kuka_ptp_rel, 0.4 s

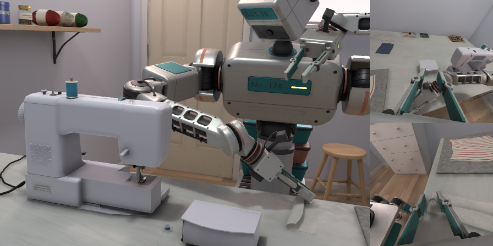R joints 105 24 -99 100 -65 44 -69, 502 108 35, -26 78 -57, 95 32 0, 32. L joints 146 36 -77 140 -136 99 -120, 506 54 359, 78 -36 -52, -40 -92 5, 34. Torso joints 139. Camera 1520 37 452, -94 -26 -24, -28 96 4

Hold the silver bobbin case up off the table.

R: PTP_REL {A1 -0.32, A2 -0.10, A3 -0.05, A4 -0.24, A5 -0.09, A6 -0.06, A7 -0.22}
